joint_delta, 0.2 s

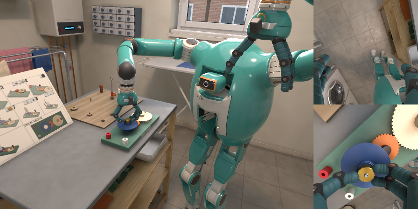R joints 85 61 -77 103 90 -80 -109, 460 -195 75, 0 2 -100, -98 20 0, 19, tips 0 -19 129, 12 19 131, -12 16 131. L joints 116 79 -66 96 118 -115 141, 395 279 404, 0 0 -100, 0 -100 0, 126, tips 0 75 145, 12 -74 147, -12 -74 147. Torso joints 481. Base. Camera 899 482 540, -61 -67 -42, -76 65 5

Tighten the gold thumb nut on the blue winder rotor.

R498503501502501498774485t500514492i500486493m500486493 L501500500501500500501500 B500500500
